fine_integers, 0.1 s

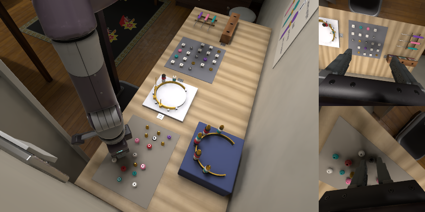R 324 -425 808, -1 0 -100, -78 62 1, 26. L 345 136 1062, 0 0 -100, 0 100 0, 94. Base. Camera 518 -566 1398, -22 49 -84, 90 44 3
32397,-42479,80842,13674,-28223,-91,2573,34515,13577,106176,-13,-31390,57,9400,0,0,0

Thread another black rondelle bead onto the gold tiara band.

32396,-42513,79920,13679,-28233,-49,2573,34506,13590,106172,-13,-31389,56,9400,2,-21,6
